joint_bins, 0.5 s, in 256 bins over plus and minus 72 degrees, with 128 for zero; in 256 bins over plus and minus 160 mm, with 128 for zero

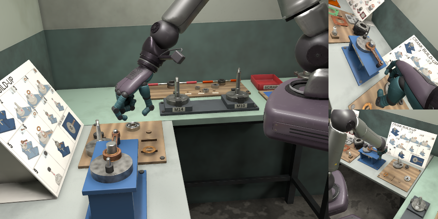R joints -2 30 25 112 47 18 -87, 457 259 150, 0 0 -100, 41 91 1, 29, tips 15 16 110, 16 76 109, 6 44 73, -10 40 65, -21 39 59. Torso joints 710. Base. Camera -17 837 491, 50 -77 -40, -84 -53 -4

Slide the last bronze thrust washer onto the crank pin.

142 150 129 116 110 147 96 80 128 125 125 128 132 128 128 128 130 128 127 130 128 127 131 128 128 128 128
